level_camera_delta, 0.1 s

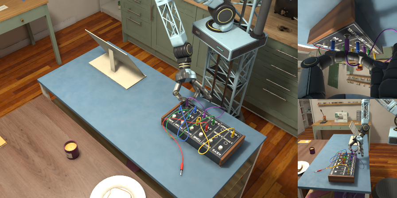R 207 1211 1209, 9 69 -72, 99 -2 10, 1, tips 0 -15 157, 30 119 162, 0 9 160, -30 117 163. Base. Camera 1325, 0 70 71, 100 0 0

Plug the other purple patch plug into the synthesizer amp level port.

R500504500500500500499t500504498i500492506m500490495r500493505 B500500500
